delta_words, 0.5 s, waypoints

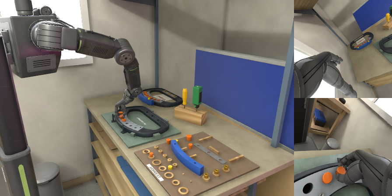R -166 551 1251, 3 100 -3, -90 4 43, 18, tips 13 23 104, 21 53 106, 5 55 105, -9 36 47, -18 35 43. L -525 120 1529, 1 100 0, -74 1 -67, 81, tips 13 10 103, 18 -89 104, 3 -90 105, -11 -90 102, -24 -88 86. Base. Camera 609, -1 33 94, 100 2 0

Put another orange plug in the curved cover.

R right 2 down 6 away 1 tipnear 1 close 15t500510498i497493498m500494498r500499500l501499501 L right 2 away 1 tipaway 0 B500500500
